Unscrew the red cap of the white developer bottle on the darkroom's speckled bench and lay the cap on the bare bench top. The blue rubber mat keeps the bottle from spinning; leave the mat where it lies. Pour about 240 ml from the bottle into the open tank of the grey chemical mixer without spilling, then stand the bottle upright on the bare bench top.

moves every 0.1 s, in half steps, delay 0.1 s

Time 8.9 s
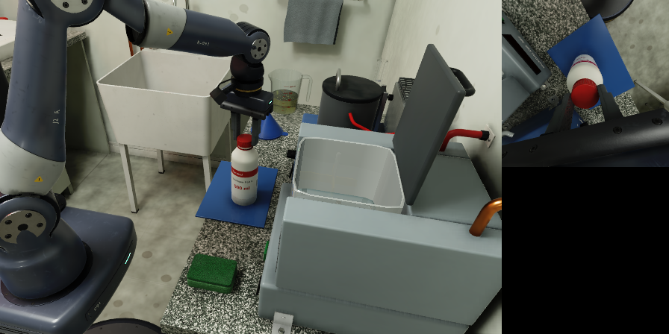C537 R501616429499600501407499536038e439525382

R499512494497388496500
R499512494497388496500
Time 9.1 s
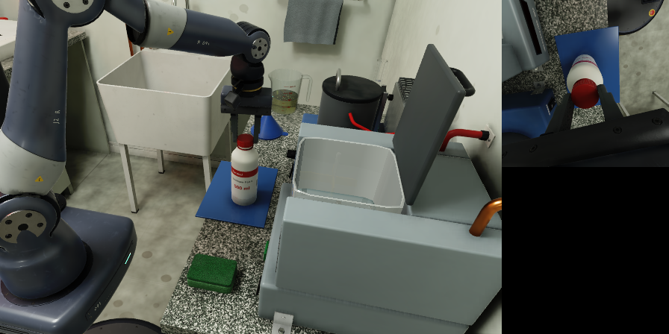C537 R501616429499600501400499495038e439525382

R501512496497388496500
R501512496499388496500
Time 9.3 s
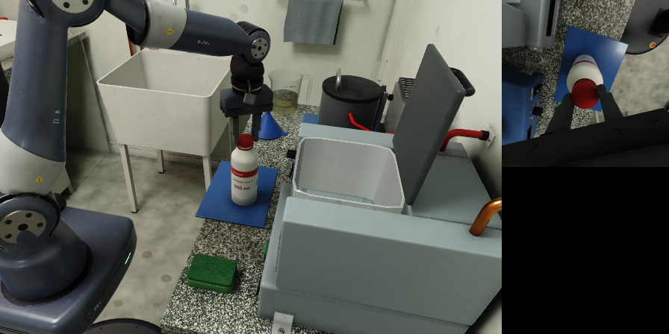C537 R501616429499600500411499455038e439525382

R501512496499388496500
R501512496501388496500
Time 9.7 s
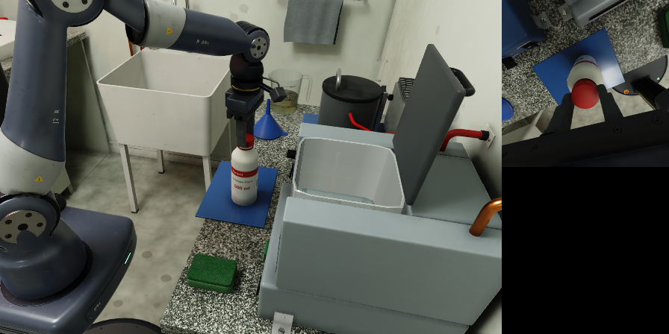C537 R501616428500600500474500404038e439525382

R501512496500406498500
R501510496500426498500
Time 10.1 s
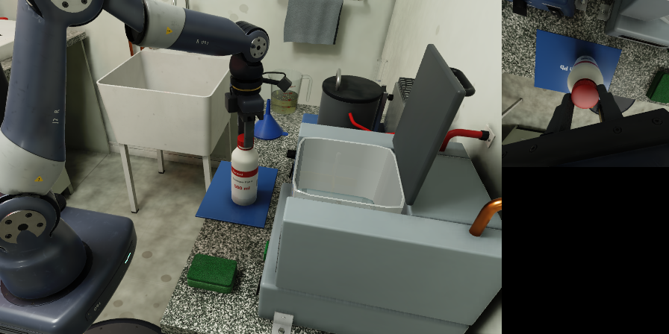C537 R501616428500600500535500406038e438525382

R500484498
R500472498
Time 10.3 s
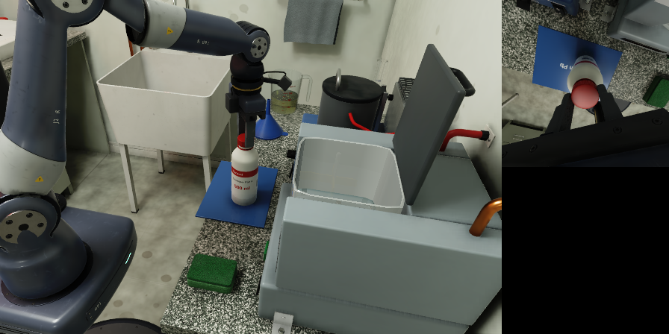C537 R501616428499600500538500407038e438525382

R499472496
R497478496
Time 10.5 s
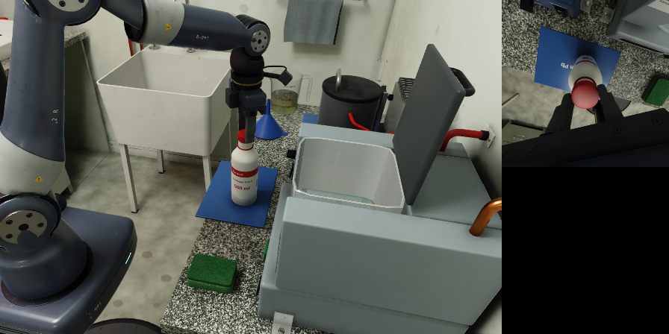C537 R501612428500600500538500407039e438524381

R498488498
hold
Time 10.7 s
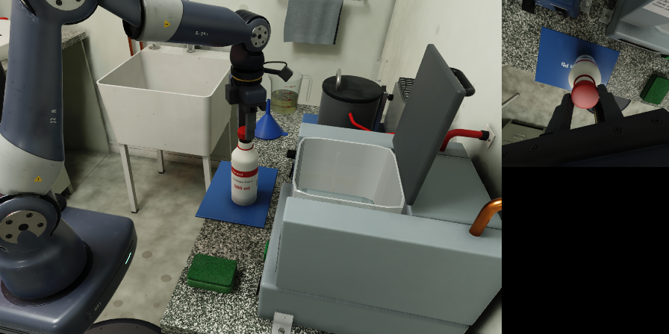C537 R501610428500600500538500407039e437524381

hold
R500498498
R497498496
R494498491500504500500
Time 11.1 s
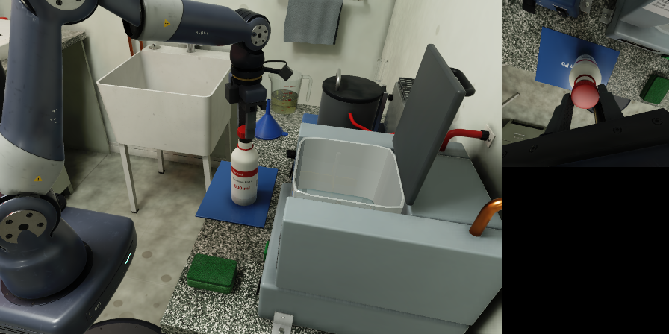C537 R501610428500600500538500407039e437524381

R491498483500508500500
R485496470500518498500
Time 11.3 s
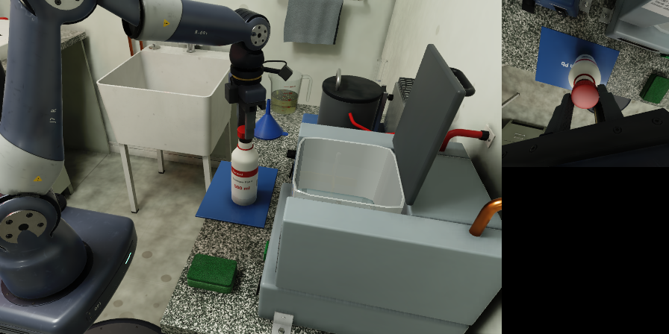C537 R501610428500600500537500407039e436524380

R479494459500526500500
R473494450500530500500
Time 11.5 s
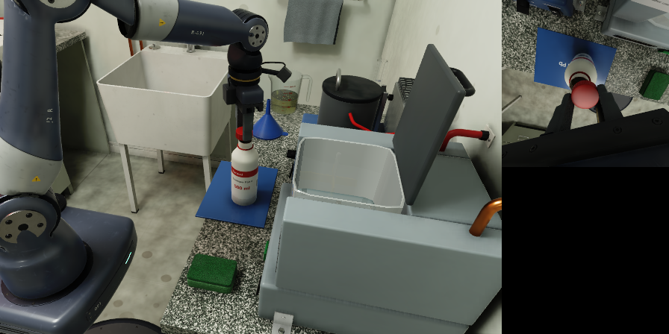C537 R500610425500600500531500405038e435523379

R471498446500534500500
R471510448500538500500
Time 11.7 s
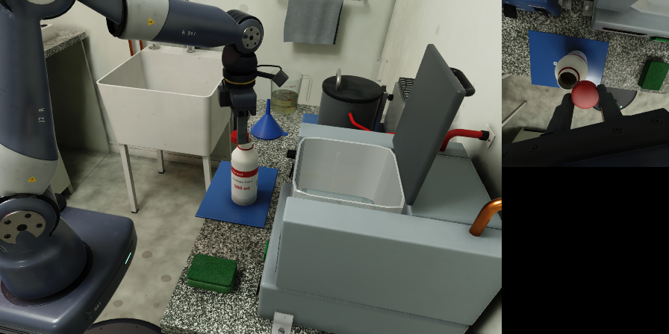C537 R497609420500600500520500402038e431521375

R476524455500538500500
R482540464500538500500
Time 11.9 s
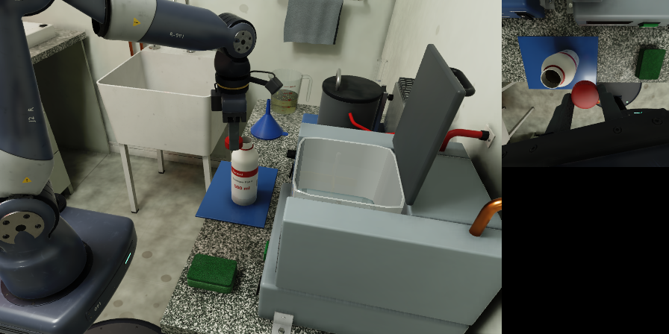C537 R494610414500600500506500400038e428519372

R485552470500538500500
R488558474500538500500
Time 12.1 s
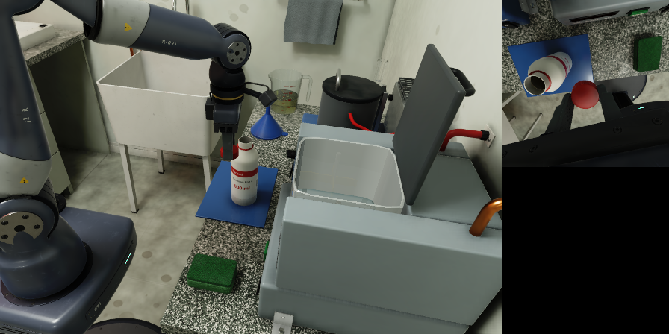C537 R492614410500600500491500400038e427519371

R488560476500536500500
R488562478500536500500
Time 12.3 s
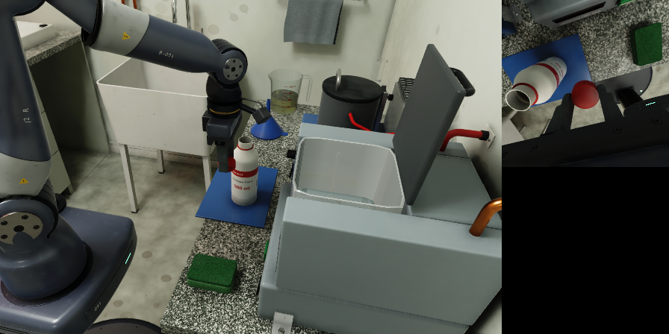C537 R491621407500600500477500403038e428519371

R488562478500538500500
R488562478500538500500
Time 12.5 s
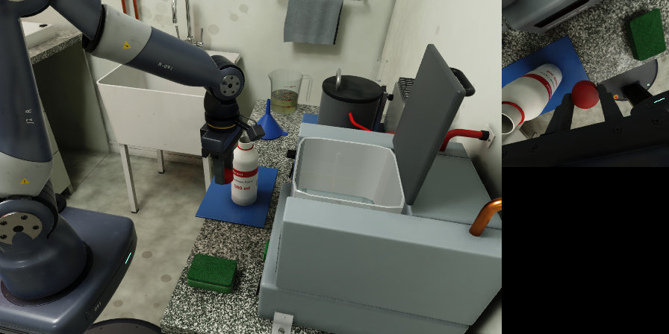C537 R490628405500600500464500407038e429520371

R488562478500536500500
R488562478500536500500
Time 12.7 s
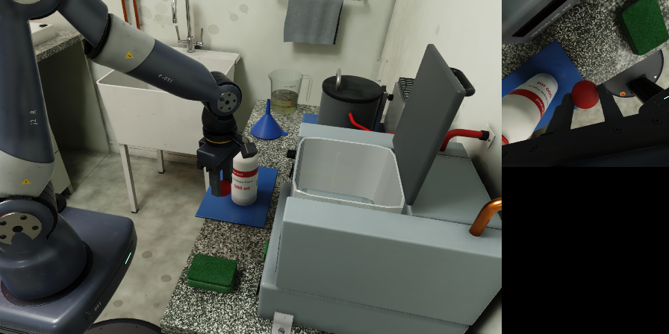C537 R488635403500600500451500413038e432521372

R486562476500538500500
R488560478502536500500
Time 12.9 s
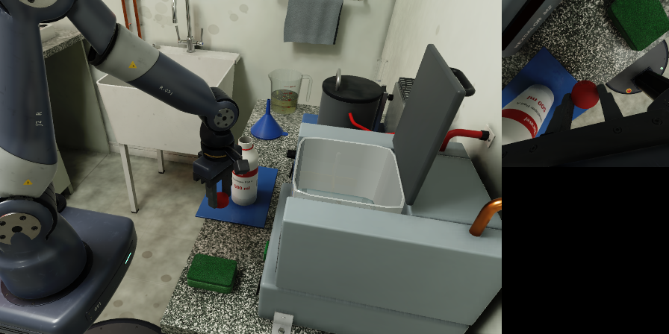C537 R487642401500600500439500421038e435522374

R489558480500532500500
R491554483500526500500
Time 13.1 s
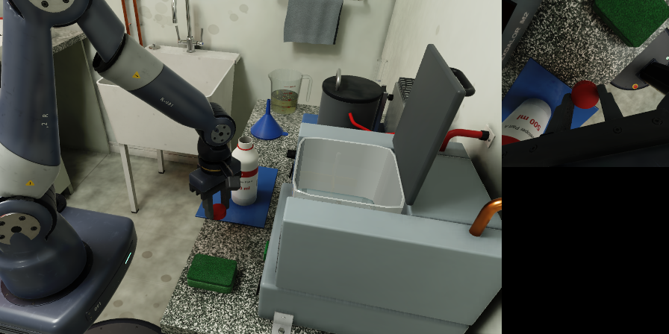C537 R486648398500600500429500430038e439523375

R494548487500520500500
R497538492
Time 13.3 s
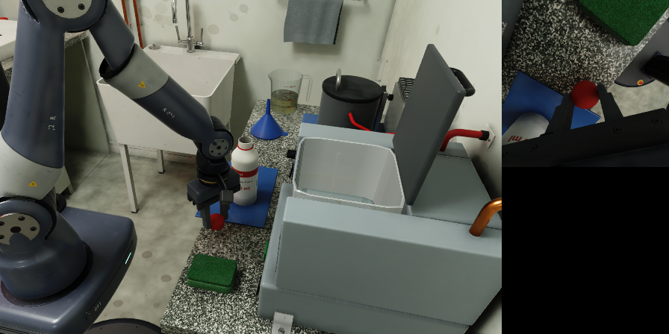C537 R485655396500600500422500438038e443525376

R497530496500504500500
R498520498
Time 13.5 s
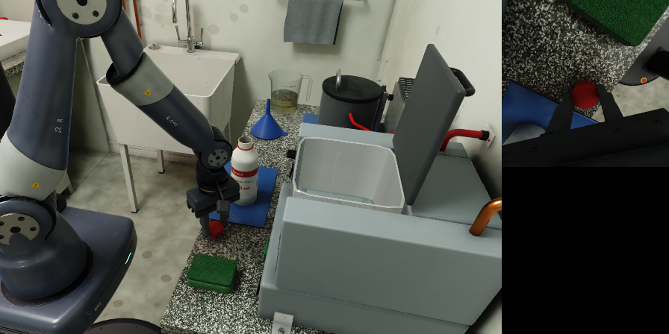C537 R485659396500600500419500441038e446527378

R500510498
R500504498
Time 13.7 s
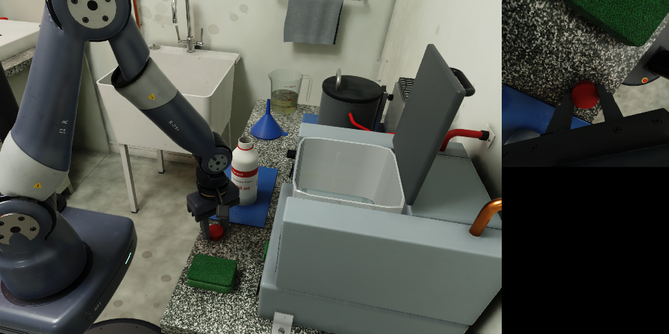C537 R485662396500600500418500442038e448529378

hold
hold
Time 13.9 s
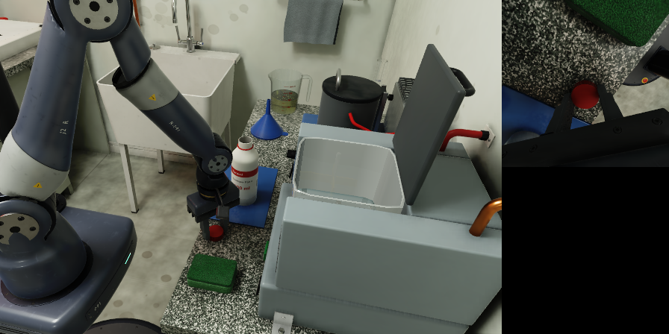C537 R485662396499600500418499442038e449529379

R500502498502500498514
hold
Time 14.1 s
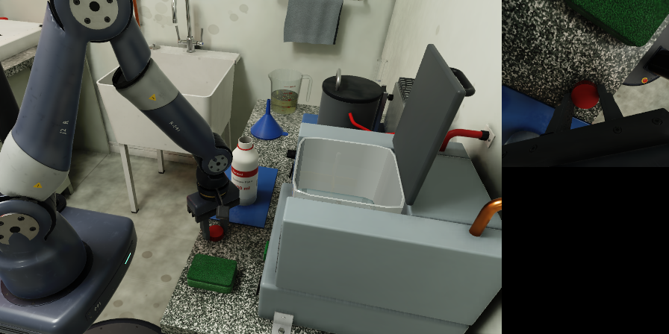C537 R485662396500600500418499442039e449529379

hold
hold
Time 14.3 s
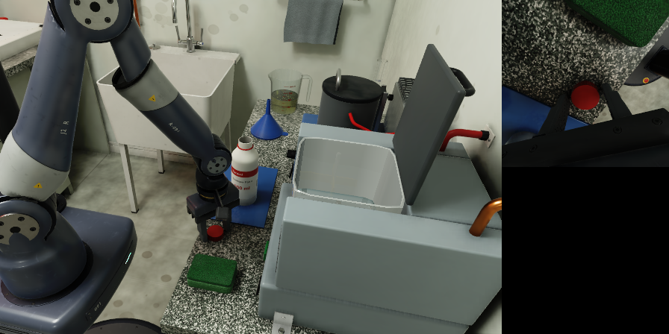C537 R485662396500600500418500442052e449529379

R498494498
R498488498
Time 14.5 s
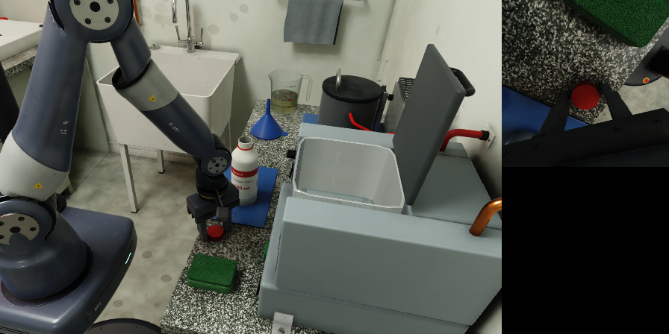C537 R485662396500600500418500442052e449529379

R496482503498498498506
R491476508495498497500
